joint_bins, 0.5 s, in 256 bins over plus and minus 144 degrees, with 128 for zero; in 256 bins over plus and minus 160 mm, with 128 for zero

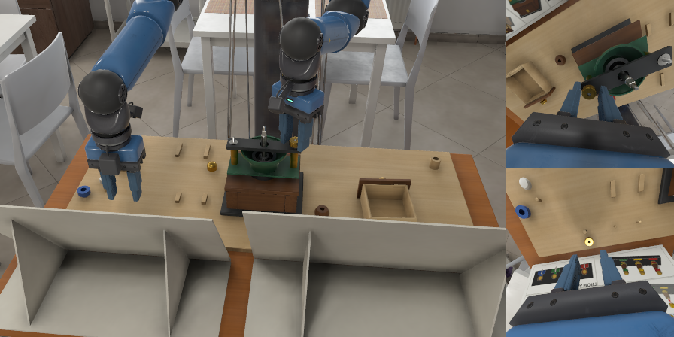R joints 5 43 44 0 -87 -5, 665 -267 125, 0 0 -100, 0 100 0, 39. L joints -19 21 89 0 -110 163, 527 59 169, -1 0 -100, -59 -81 1, 34. Torso joints 800. Base. Camera 1393 53 787, -78 -7 -63, -9 100 0

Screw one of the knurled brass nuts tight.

128 128 128 128 128 128 105 128 128 128 128 128 130 0 128 128 128 128
